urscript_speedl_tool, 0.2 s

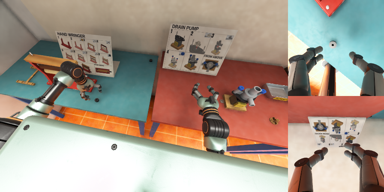R 320 466 313, 17 20 97, -98 6 16, 42, tips 0 -30 146, 12 29 146, -12 29 147. L -336 605 350, 2 100 1, 84 -2 54, 67, tips 0 43 145, 12 -41 147, -12 -42 147. Base. Camera 692, 0 87 49, 100 0 0

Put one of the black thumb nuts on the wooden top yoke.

speedl(in_tool([0.000, 0.000, 0.000, 0.00, 0.00, 0.00]), a=5) # right
rq_move(170) # right
set_thumb([0.000, 0.000, 0.000]) # right
set_index([0.000, 0.000, 0.000]) # right
set_middle([0.000, 0.000, 0.000]) # right
speedl(in_tool([0.000, -0.032, 0.104, 0.05, 0.00, -0.06]), a=5) # left
rq_move(117) # left
set_thumb([0.000, 0.000, 0.000]) # left
set_index([0.000, 0.000, 0.000]) # left
set_middle([0.000, 0.000, 0.000]) # left
set_base([0.000, 0.000, 0.00])
